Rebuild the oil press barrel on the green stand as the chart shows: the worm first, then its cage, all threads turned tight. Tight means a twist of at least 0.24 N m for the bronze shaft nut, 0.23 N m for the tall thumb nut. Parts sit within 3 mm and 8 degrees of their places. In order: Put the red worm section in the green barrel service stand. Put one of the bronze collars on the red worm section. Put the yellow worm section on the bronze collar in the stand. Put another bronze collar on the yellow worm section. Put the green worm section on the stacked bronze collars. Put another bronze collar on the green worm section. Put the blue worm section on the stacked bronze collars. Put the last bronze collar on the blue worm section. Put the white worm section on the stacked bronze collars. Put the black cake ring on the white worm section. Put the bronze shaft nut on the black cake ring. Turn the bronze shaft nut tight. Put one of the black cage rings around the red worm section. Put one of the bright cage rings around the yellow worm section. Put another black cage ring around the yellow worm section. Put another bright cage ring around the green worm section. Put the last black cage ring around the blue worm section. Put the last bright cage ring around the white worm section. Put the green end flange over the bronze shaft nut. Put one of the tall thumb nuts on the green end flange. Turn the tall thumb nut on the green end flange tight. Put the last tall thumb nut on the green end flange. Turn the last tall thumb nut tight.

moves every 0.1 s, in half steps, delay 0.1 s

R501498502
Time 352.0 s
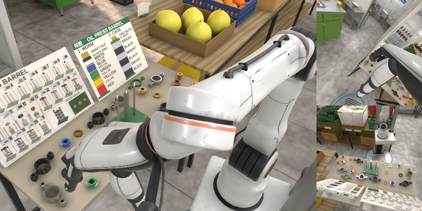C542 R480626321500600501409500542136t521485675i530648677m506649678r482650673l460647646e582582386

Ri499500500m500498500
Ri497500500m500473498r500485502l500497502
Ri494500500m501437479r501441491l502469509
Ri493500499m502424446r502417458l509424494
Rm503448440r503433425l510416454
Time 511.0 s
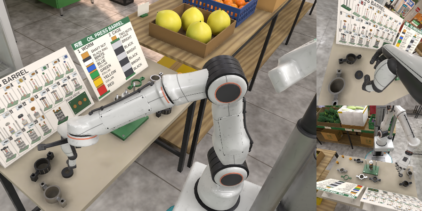C542 R426722412488599496467500594031t523530658i523603659m509562605r486557594l470555585e538609390

R497560493499518503500
R502544499
R503526501
R503512501
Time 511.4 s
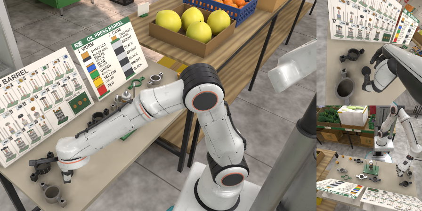C542 R425734410487599497478500597031t523530658i523603659m509562605r486557594l470555585e530612388

R503502501
hold
hold
hold
hold
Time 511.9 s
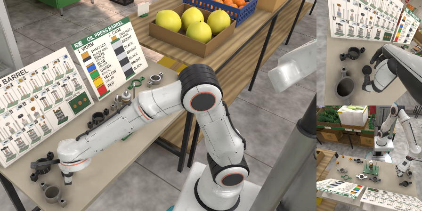C542 R425735411486599497477500597031t523530658i523603659m509562605r486557594l470555585e530612388

hold
R503498503
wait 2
R503510505500510500500
R502522508500518500500
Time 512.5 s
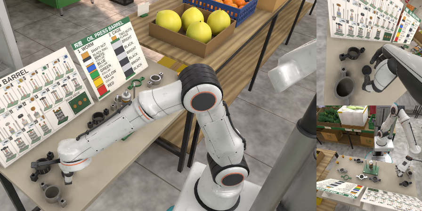C542 R425736411486599497480500598031t523530658i523603659m509562605r486557594l470555585e530612388

R502526508500516500500
R503522505500510500500
R502516504
R501510502500502500500
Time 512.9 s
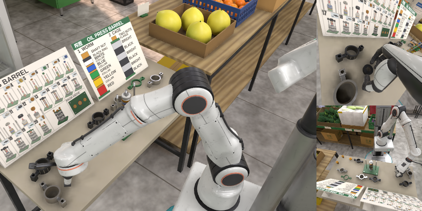C542 R425741412486599498488500599031t523530658i523603659m509562605r486557594l470555585e525615388

R503504501
R503504501
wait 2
Rt501505497i501495497
hold
Rt501504498
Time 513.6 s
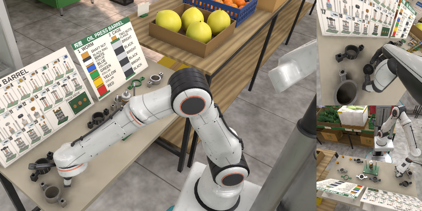C542 R425742412486599498489500599029t523532656i523601658m509562605r486557594l470555585e524615388

Rt500497501i501495500
hold
Rt501504499i500498499r500500499
Rt502512497i501494497m500500496r500500496l501501497
